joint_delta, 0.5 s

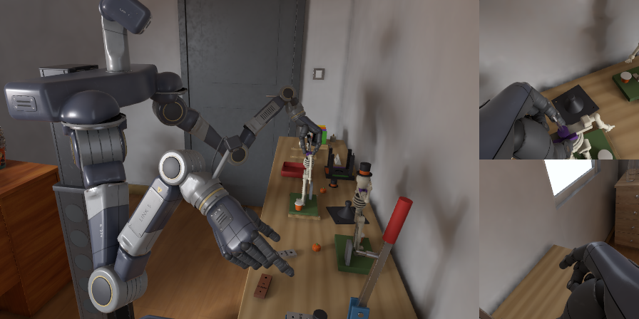R joints 51 31 -36 127 2 -95 84, 497 -347 297, 74 22 -64, 28 -96 0, 55, tips 15 -1 124, 16 95 125, 6 43 83, -10 41 66, -21 39 60. L joints 33 56 2 73 31 -104 -10, 569 388 242, -4 -35 -94, -100 -5 7, 9, tips 15 -28 124, 16 -61 125, 6 -44 72, -10 -40 64, -22 -39 57. Torso joints 600. Base. Camera 508 -834 648, -16 92 -35, 98 18 1

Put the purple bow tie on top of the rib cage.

R500500500500500500500541t500489499i508511499m501563543r500500500l500500500 L500499500500500501500497t500498500i500502500m500500500r500500500l500500500 B500500500
